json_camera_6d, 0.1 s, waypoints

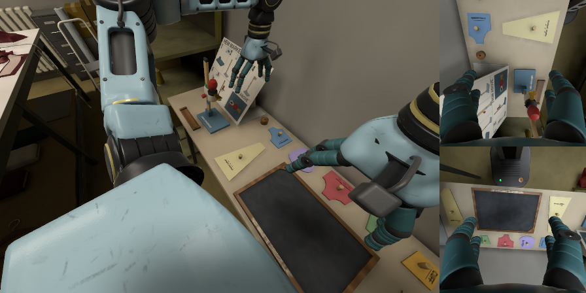R 176 69 224, 0 60 80, -58 -65 49, 112, tips 19 -66 131, 19 66 131, -19 66 131, -19 -66 131. L 106 -230 515, -1 59 81, -85 42 -32, 112, tips 19 66 131, 19 -66 131, -19 -66 131, -19 66 131. Base. Camera 561, 0 -60 -80
{"right": {"position": [0.176, 0.069, 0.224], "rotation": [-0.816, 0.463, -0.345, -0.578, -0.654, 0.488], "gripper": 0.112, "thumb": [0.019, -0.066, 0.131], "index": [0.019, 0.066, 0.131], "middle": [-0.019, 0.066, 0.131], "ring": [-0.019, -0.066, 0.131]}, "left": {"position": [0.106, -0.230, 0.515], "rotation": [0.529, 0.688, -0.498, -0.849, 0.425, -0.315], "gripper": 0.112, "thumb": [0.019, 0.066, 0.131], "index": [0.019, -0.066, 0.131], "middle": [-0.019, -0.066, 0.131], "ring": [-0.019, 0.066, 0.131]}, "base": [0.000, 0.000, 0.000]}

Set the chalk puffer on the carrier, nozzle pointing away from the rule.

{"done": true}
